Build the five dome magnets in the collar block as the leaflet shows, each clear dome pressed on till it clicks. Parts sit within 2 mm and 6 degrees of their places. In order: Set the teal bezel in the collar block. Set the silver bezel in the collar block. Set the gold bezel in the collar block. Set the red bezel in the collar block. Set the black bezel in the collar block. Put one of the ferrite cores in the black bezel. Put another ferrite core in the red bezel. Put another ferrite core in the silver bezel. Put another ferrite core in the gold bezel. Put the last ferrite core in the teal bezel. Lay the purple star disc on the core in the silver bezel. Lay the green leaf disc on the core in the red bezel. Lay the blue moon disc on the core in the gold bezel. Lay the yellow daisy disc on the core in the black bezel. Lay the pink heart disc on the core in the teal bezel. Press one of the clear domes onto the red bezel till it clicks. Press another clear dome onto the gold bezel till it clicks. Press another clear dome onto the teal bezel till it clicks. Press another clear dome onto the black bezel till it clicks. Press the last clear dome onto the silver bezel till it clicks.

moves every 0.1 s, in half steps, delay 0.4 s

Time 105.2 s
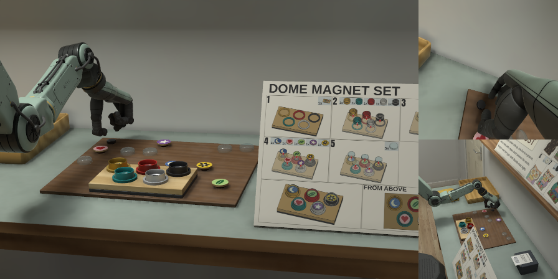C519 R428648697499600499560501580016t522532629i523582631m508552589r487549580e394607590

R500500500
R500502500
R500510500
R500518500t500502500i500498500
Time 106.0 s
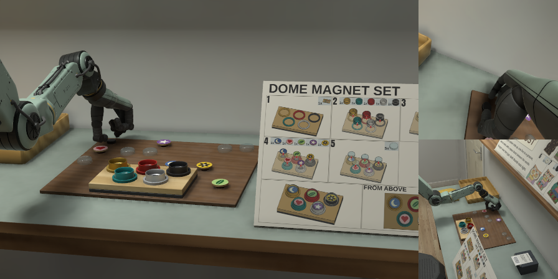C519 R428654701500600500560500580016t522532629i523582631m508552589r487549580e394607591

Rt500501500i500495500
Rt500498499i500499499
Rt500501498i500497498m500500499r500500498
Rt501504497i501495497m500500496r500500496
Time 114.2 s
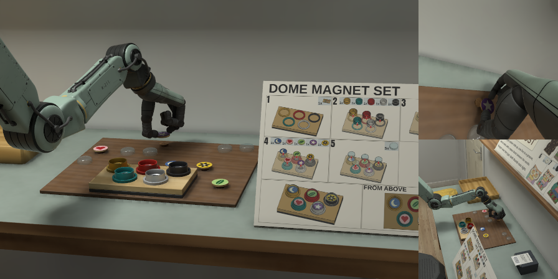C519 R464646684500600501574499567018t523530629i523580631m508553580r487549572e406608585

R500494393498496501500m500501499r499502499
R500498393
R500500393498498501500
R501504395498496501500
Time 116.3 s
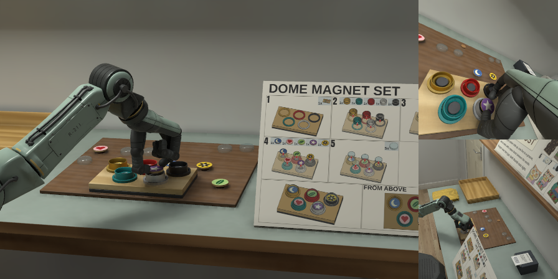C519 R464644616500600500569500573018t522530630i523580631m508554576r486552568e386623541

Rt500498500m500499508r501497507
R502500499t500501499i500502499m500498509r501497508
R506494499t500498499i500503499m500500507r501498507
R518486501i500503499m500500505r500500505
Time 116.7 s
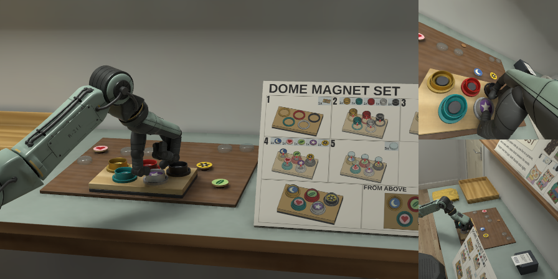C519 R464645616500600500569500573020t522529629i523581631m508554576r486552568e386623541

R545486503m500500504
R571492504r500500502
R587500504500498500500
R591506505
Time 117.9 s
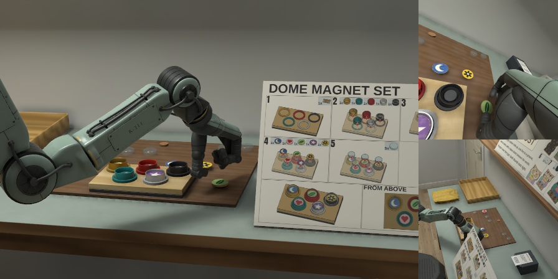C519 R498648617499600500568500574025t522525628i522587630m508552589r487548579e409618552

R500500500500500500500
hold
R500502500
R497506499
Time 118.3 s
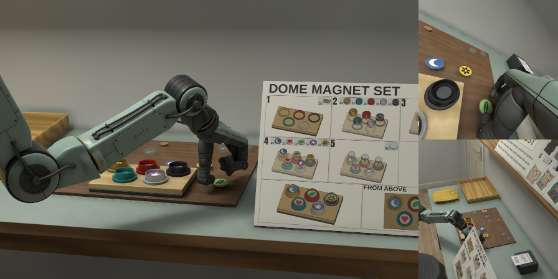C519 R500652617500600500567500574025t522525628i522587630m508552589r487548579e411618553

R497510499t500502500i500499500
R498510501t500505500i500495500
R500508500
R500504500t500504500i500495500
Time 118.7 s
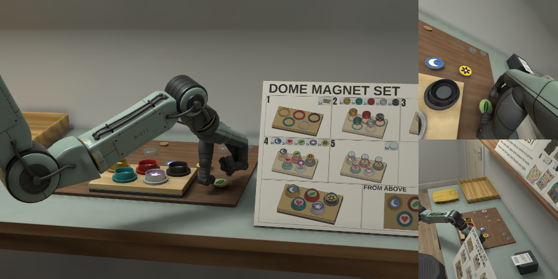C519 R500652617500600500567500574025t522525628i522587630m508552589r487548579e411618553

Ri500495500
Rt500502500
Rt500498500i500499500
Rt500501499i500498499m500500498r500500499
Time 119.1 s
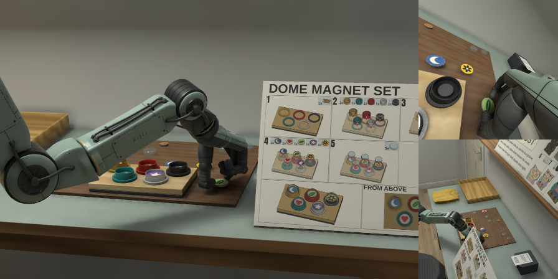C519 R500654617500600500567500574019t522529628i523583630m508552589r487548579e410618552

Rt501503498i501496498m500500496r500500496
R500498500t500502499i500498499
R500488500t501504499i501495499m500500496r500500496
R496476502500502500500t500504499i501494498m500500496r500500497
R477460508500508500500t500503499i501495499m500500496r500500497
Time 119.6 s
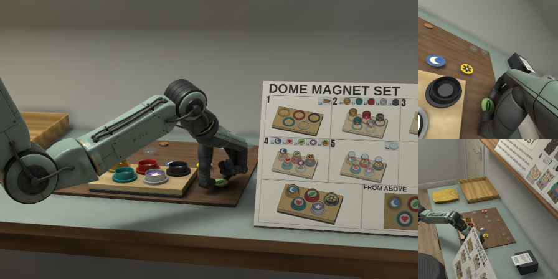C519 R500654617500600500567500574018t522529629i523580630m508552589r487548579e410618552

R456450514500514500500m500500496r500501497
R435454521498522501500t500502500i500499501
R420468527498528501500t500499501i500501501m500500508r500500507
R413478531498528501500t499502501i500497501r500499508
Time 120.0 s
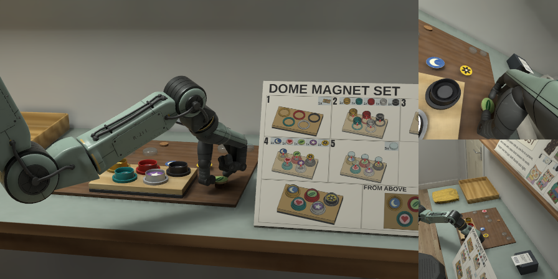C519 R500652617500600500568500574015t523531628i523579630m508552584r487548574e410618553

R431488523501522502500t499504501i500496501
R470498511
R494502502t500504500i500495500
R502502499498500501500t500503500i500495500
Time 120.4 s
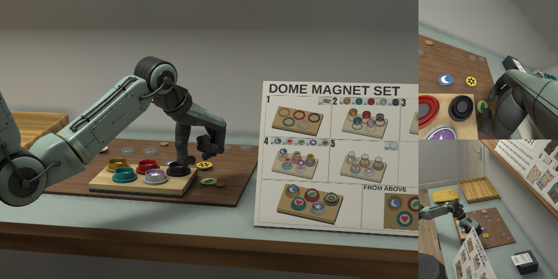C519 R486642622501600500579499562011t523534628i524576630m508552582r487549573e402620553

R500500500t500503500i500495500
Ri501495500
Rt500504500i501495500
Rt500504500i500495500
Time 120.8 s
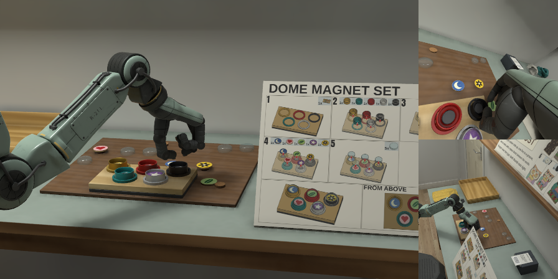C519 R477640625500600501584499554005t522538629i524572631m508552589r487548579e397621552

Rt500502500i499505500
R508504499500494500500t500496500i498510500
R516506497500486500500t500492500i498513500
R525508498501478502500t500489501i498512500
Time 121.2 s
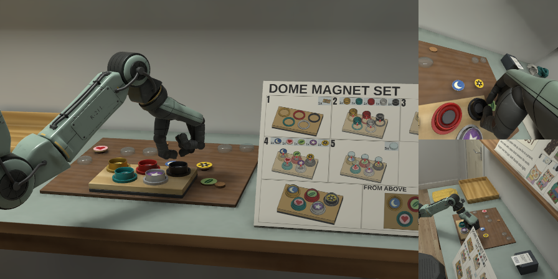C519 R477640625500600500584500554000t522541629i525565631m508552589r487548579e398621552

R533510497501472502500t500489501i499511499
R537510495502470499500t500489500i499511499
R536512493502470499500t500492500
R535518496500472500500t500496499
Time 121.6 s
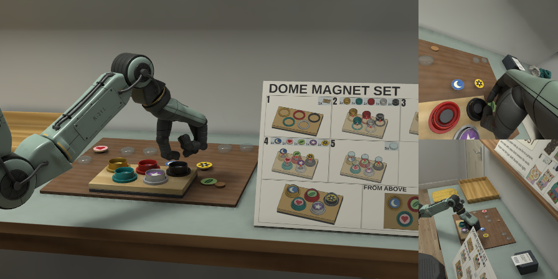C519 R479641625500600500581500558004t522540629i524573631m508552589r487548579e399621552

R535524496500472500500
R529530496502476499500
R520538496502484499500
R510532498500492500500
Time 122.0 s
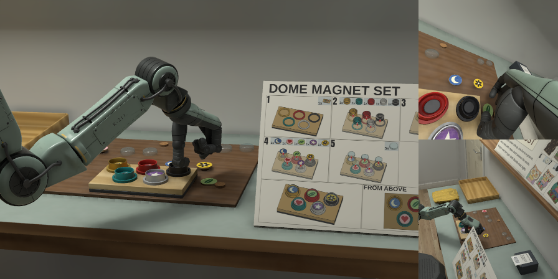C519 R487644624500600500566500575024t522526629i522586630m508552589r487548579e405619553

R502520499
R500508500
R500502500
hold
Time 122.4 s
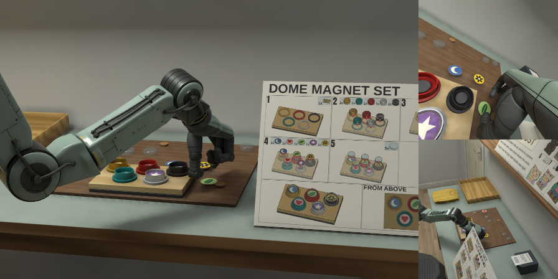C519 R493651623500600500552500586025t522525629i522588630m508552589r487548579e410618554

hold
R500506500
R500512500500498500500t500502500i500499500
R500510500t500505500i500495500
R500506500
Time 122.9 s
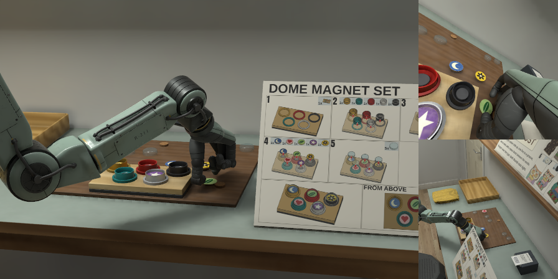C519 R494654623500600500551500586025t522525629i522588630m508552589r487548579e411618554

R500504500t500504500i500495500
Ri500495500
hold
Rt500498500i500499500
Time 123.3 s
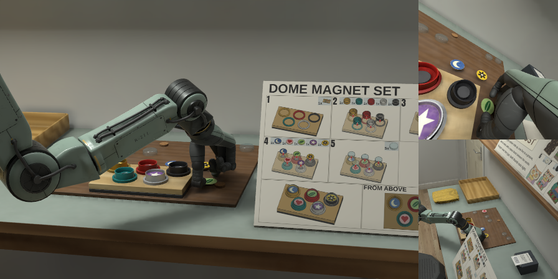C519 R494655623499600500550500587023t522527629i522586630m508552589r487548579e410618554

Rt501501499i501498499m500500498r500500498
Rt501503498i501497498m500500496r500500496
R499498498t500502499i500498499
R499486498t500504499i500495499m500500496r500500496
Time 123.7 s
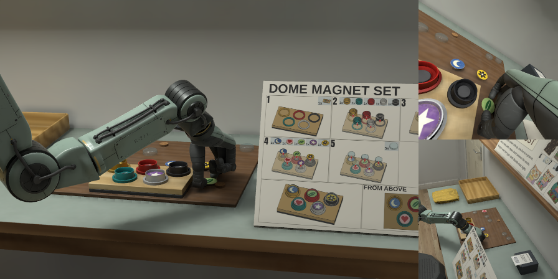C519 R494656623500600500550500587018t522530629i523581630m508552589r487548579e410618553

R496470502499502498500m500500496r500500497
R479448507500508500500t500505498i501493498m500500496r500500497
R457434512500514500500t500506498i501493498m500500496r500501497
R431442516500522500500
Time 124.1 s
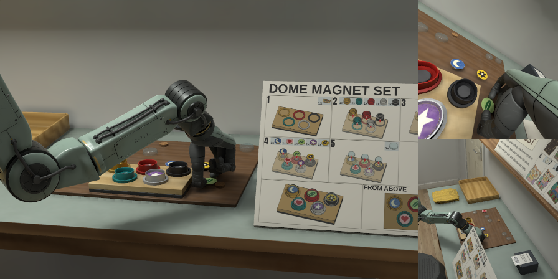C519 R494656623500600500550500587017t523530629i523581630m508552586r487548576e410618553

R411458521500530500500m500500496r500501497
R402476524498534501500
R404492524498532501500i501493497m500501497r500501497
R415506521499528503500
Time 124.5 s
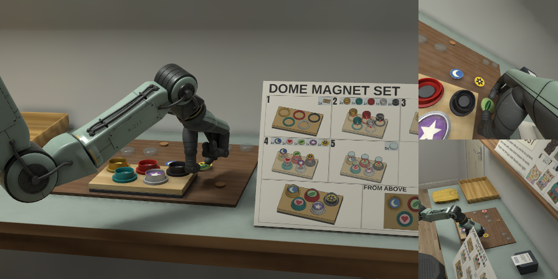C519 R489645624500600500555500583017t523530629i523580631m508552581r487548572e408618554

R433514516501522502500
R458518509500514500500m500501499r499502499
R480518504498506501500
R493512503
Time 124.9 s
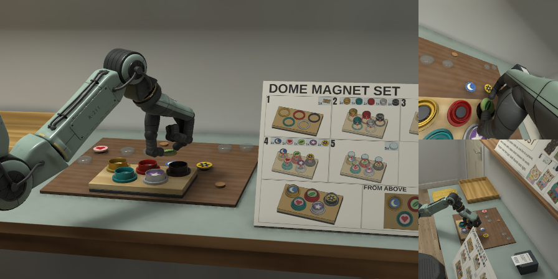C519 R469639629501600500574499567017t523530629i523580631m508553577r487550569e395621551

R499504503501500502500
hold
hold
R501504497500496500500
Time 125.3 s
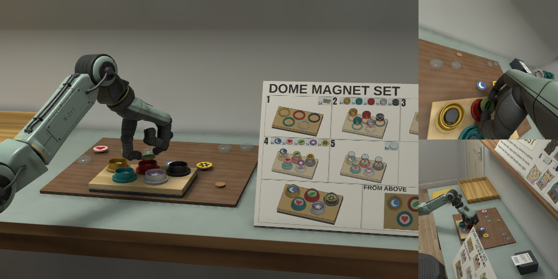C519 R459642631501600500581499558018t523530629i523580631m508554576r486551567e390622548

R502508499500492500500t500505498i501494498
R502510499t500502499i500498499
R500508500500498500500t500499500i500501500
hold
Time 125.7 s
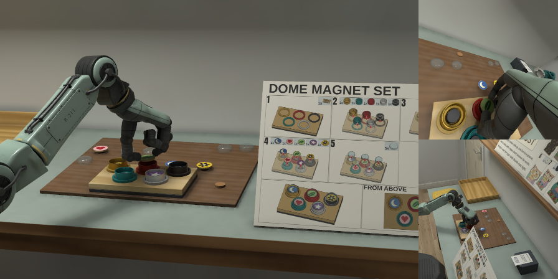C519 R458643631500600500582500558018t523530629i523580631m508554576r486552567e390622548

R500502500t500498500i500501500
Rt500497500i500504500m500499504r500498503
Rt500499500m500498508r501497507
R500498500i500502500m500498509r501497508
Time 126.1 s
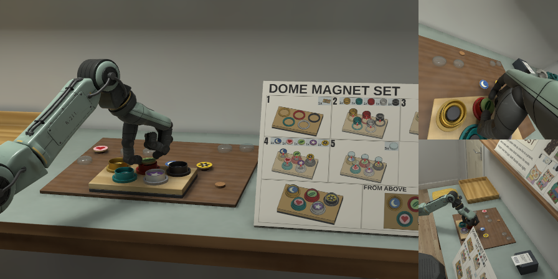C519 R458645631500600500579500561018t523530629i523581631m508554576r486552567e389623548

R502490506500502500500t500498499i499503499m500499508r500498508
R508484514500508500500m500500506r500500506
R522488532500518500500m500501504r500500504
R536496550500526500500i500501500
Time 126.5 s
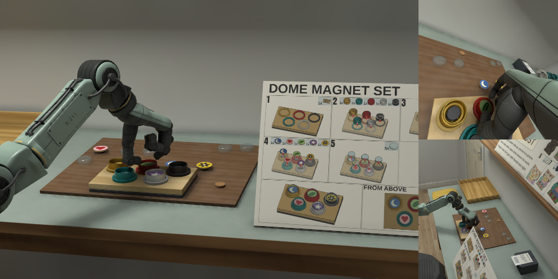C519 R459645631500600500579500561022t522527629i523584631m508553579r486550570e389623547

R542508558500530500500
R542520558499532498500m500500501
R535530546499526498500
R524536531500518500500
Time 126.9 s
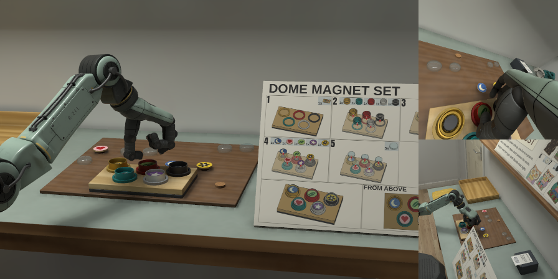C519 R461643635500600500583500555025t522526628i522587630m508552588r487549579e392622552

R512532517502510499500
R503522507501504497500
R500512500
hold
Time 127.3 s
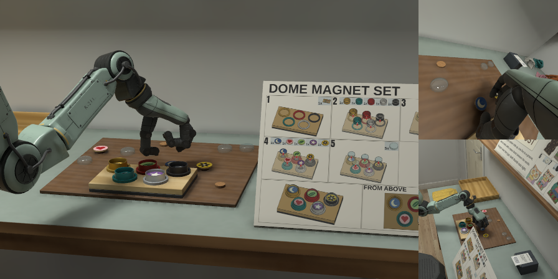C519 R470647647500600500594500535025t522525628i522587630m508553589r487548580e399618564

hold
R499506498
R499512498t500502500i500499500
R500512500t500505500i501495500
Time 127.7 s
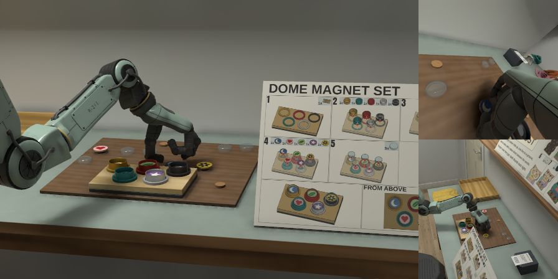C519 R472652649500600500595500531025t522525628i522587630m508552590r487548580e400617566

R500508500
Rt500504500i501495500
Ri500496500
Rt500500501i500499500
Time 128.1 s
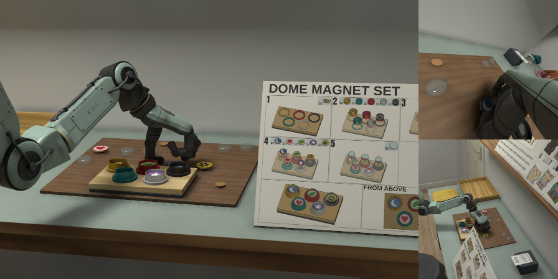C519 R471653649500600500595500531025t522526628i522587630m508552590r487548580e399618565

Rt500499500i500499500m500500499
Rt500502499i500497499m500500497r500500497
Rt500501499m500499496r500500496
R500498500t500503499i500496499m500500496
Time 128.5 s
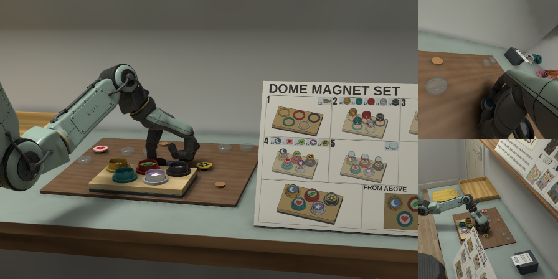C519 R471654649500600500595500531018t522530629i523582630m508552590r487548580e399618565

R500488500t500504499i501495499m500500496r500500497
R496474500t500505498i501494498m500500496r500500497
R479458492500498500500t500506498i501493498m500500496r500500497
R460448482500496500500m500500496r500501497
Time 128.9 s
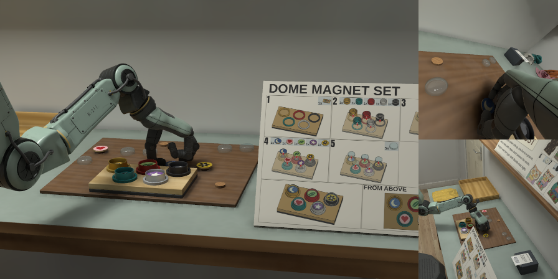C519 R471654649500600500595500531017t522530629i523581630m508552586r487548576e399618565

R438454472500496500500m500500496r500501497
R420466467498494501500
R415480464499492503500m500501497r500501497
R418492465499492503500
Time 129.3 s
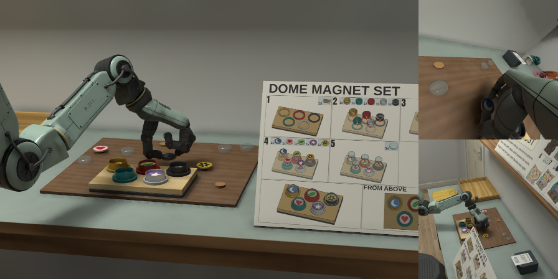C519 R468647648501600500595499532017t522530629i523581631m508552581r487549573e399618565

R429502472498494501500
R444508476498496501500m500501499r500502498
R463512485
R482512493499498503500
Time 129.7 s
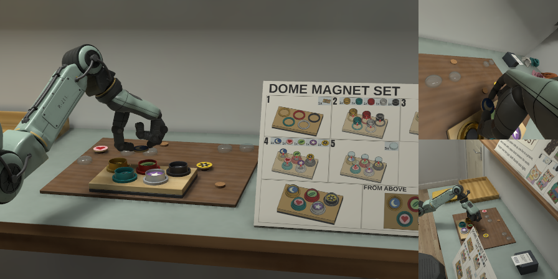C519 R451640640501600501593499536017t522530629i523580631m508553577r487550569e391621557

R492508497t500505498
Rt500503498i501495498r500499501
Ri501496499m500499502r500499502
Rm500499503r500499503
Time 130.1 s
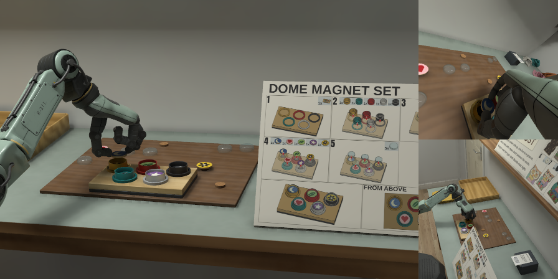C519 R441642636501600500592499538018t522530629i523580631m508554576r487552567e386623549

Rt500502499m500499504r500499503
R500504500i500495498
R500510500i500496498m500500501
R498510501t500501500i500499500m500500499r500500499
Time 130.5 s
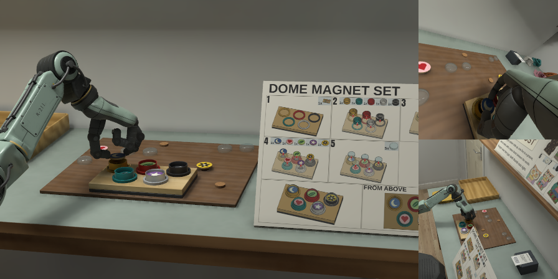C519 R440643635500600500592500539018t522530629i523581631m508554577r487551568e385623548

R498508501t500500499i500501500m500500498r500501499
R500506500t500499500
Ri500502500
Rt500497500i500504500m500500503r500499502
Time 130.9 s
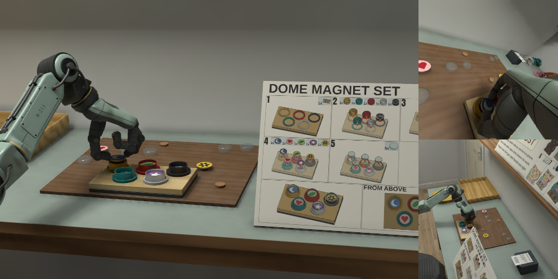C519 R440644636500600500592500539017t522530629i523581631m508553580r487550571e385623548

Rm500500505r500498504
R503498501t500500499i500501500m500500507r500498505
R510492502t500498500i500503499m500500507r500499506
R521484504t500497500m500500505r500499505
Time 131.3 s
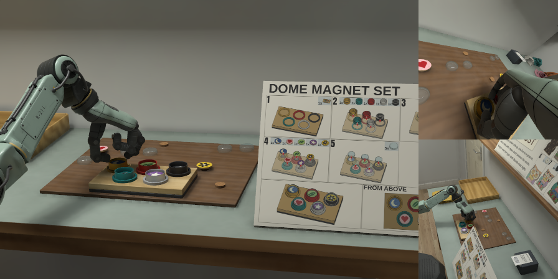C519 R440645636500600500592500539019t522529629i523582631m508553578r487551570e385623547

R547484508i499503499m500500504r500499504
R574488514
R590494518500498500500
R599500519r500500501
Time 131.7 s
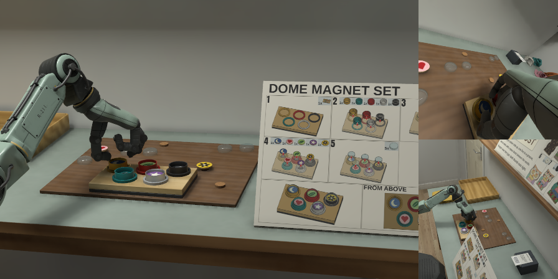C519 R441644636500600500592500539022t522528628i523585631m508553585r487549575e385623548

R601504518
R599508519
R597516518
R590522518
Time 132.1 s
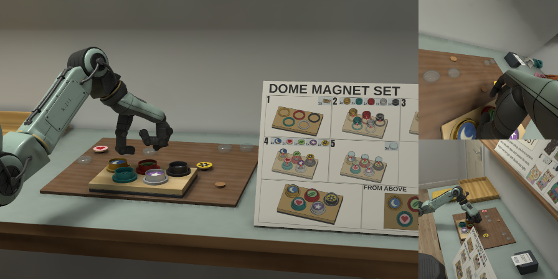C519 R456642639499600500592501540026t522525629i522588630m508553589r487548579e392621556

R574528514
R554532510503498497500
R530528505
R512522502
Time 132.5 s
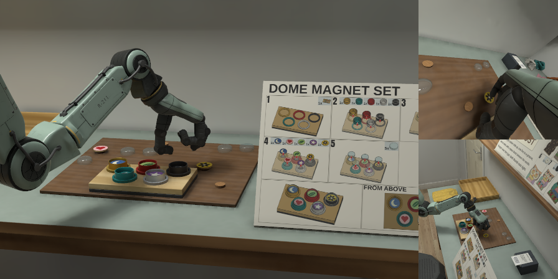C519 R480645643499600499592501540026t522525629i522588630m508553589r487548580e403617564

R503512501
hold
hold
R500506500
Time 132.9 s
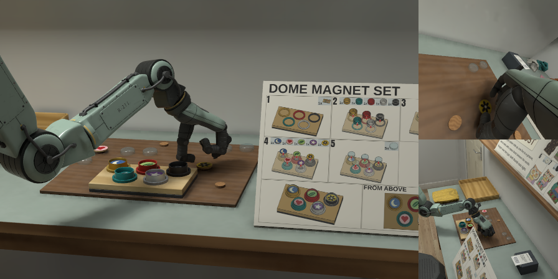C519 R490650645499600500591501541026t522525629i522588630m508553589r487548580e409615568

R498512501t500502500i500498500
R498512501t500505500i501495500
R500508500
Rt500504500i501495500
